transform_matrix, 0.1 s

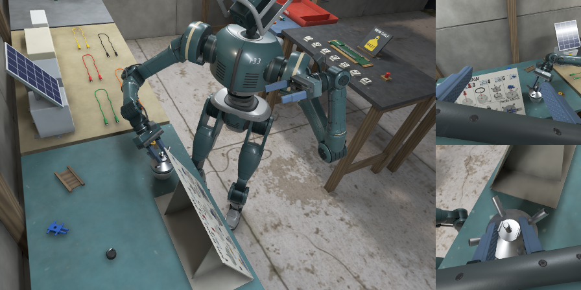R 456 -141 102, 11 69 -72, 99 -12 3, 35. L 350 198 466, 64 -74 -21, -76 -56 -33, 110. Base. Camera 1155 282 983, -69 -20 -70, -39 91 12
right matrix: 0.065 0.992 0.107 0.456 0.718 -0.121 0.685 -0.141 0.693 0.033 -0.720 0.102; gripper: 0.035
left matrix: -0.132 -0.757 0.639 0.350 -0.369 -0.561 -0.741 0.198 0.920 -0.334 -0.206 0.466; gripper: 0.110
base: 0.000 0.000 0.000

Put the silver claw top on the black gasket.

right matrix: 0.068 0.992 0.105 0.456 0.725 -0.122 0.678 -0.141 0.686 0.030 -0.727 0.089; gripper: 0.019
left matrix: -0.130 -0.758 0.639 0.351 -0.370 -0.561 -0.741 0.198 0.920 -0.333 -0.207 0.466
